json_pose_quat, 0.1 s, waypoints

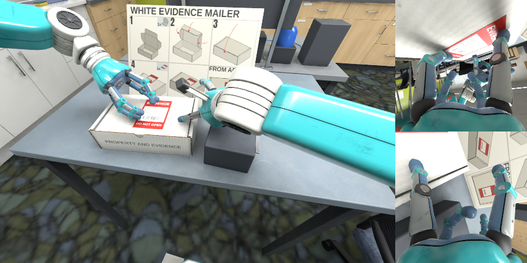R 484 66 91, 70 31 -64, 52 -84 16, 126, tips 0 -82 119, 72 0 123, 0 73 123, 17 0 79. L 427 223 109, -17 -74 -65, 94 7 -33, 89, tips 0 79 121, 30 0 123, 0 -23 123, -28 0 123. Base. Head 14 46. Camera 151 20 352, 68 17 -72, 24 -97 0
{"right": {"position": [0.484, 0.066, 0.091], "rotation": [0.044, -0.862, -0.278, -0.422], "gripper": 0.126, "thumb": [0.000, -0.082, 0.119], "index": [0.072, 0.000, 0.123], "middle": [0.000, 0.073, 0.123], "ring": [0.017, 0.000, 0.079]}, "left": {"position": [0.427, 0.223, 0.109], "rotation": [0.179, 0.571, 0.708, -0.375], "gripper": 0.089, "thumb": [0.000, 0.079, 0.121], "index": [0.030, 0.000, 0.123], "middle": [0.000, -0.023, 0.123], "ring": [-0.028, 0.000, 0.123]}, "base": [0.000, 0.000, 0.000], "head": [0.243, 0.801]}

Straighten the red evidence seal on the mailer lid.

{"right": {"position": [0.491, 0.056, 0.077], "rotation": [0.007, -0.862, -0.283, -0.421], "thumb": [0.000, -0.064, 0.128], "middle": [0.000, 0.072, 0.124]}, "left": {"position": [0.424, 0.204, 0.104], "rotation": [0.166, 0.567, 0.709, -0.385], "gripper": 0.075, "thumb": [0.000, 0.073, 0.125]}, "base": [-0.001, 0.000, 0.000], "head": [0.235, 0.800]}
